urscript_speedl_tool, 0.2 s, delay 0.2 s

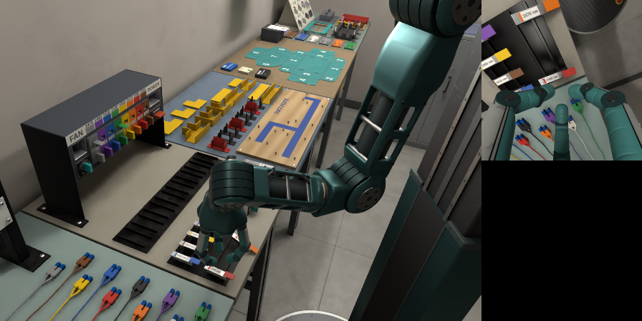R -1 598 504, 1 100 -5, 22 -5 -97, 22, tips 0 -19 153, 16 9 152, -17 10 153. Base. Camera 684, 4 58 82, 100 -7 0

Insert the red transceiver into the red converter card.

speedl(in_tool([0.079, 0.030, 0.117, 0.07, 0.11, 0.12]), a=5)
rq_move(216)
set_thumb([0.000, 0.000, 0.000])
set_index([0.000, 0.000, 0.000])
set_middle([0.000, 0.000, 0.000])
set_base([0.000, 0.000, 0.00])
